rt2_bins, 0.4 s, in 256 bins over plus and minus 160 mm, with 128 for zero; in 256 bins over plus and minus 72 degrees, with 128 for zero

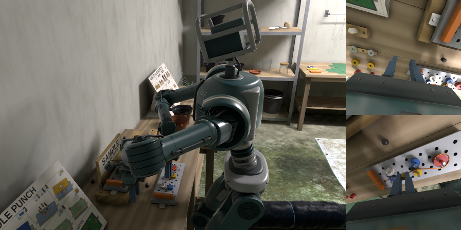R 265 59 63, 0 10 -99, -16 -98 -10, 10. L 357 242 86, 0 1 -100, 0 -100 -1, 33. Base. Camera 50 1036 781, 17 -90 -40, -98 -18 -2

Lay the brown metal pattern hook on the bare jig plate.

0 128 129 123 127 128 128 255 128 128 128 128 128 128 178 128 128 128
